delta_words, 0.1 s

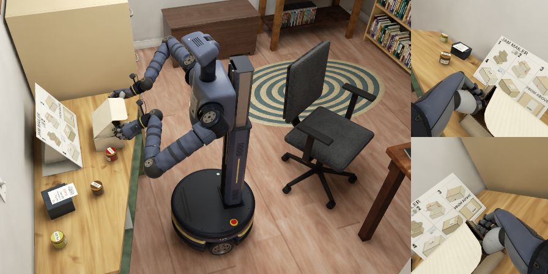R -490 1383 1670, -49 42 -76, -81 11 58, 20, tips 15 30 124, 21 67 125, 4 64 126, -13 64 121, -28 65 109. L -435 1382 1480, -78 47 41, 45 -4 89, 3, tips 16 -34 126, 22 -53 126, 4 -50 124, -12 -50 121, -28 -49 110. Base. Camera 1513, 1 69 72, 100 -1 0

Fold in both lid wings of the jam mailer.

R right 2 up 2 away 3 tipaway 0 close 2t500500500i500497499m501499500r500500500l500501500 L down 1 away 2 cw 1 close 3t496486496i499506498m500501500r500500500l500500500 B500500500
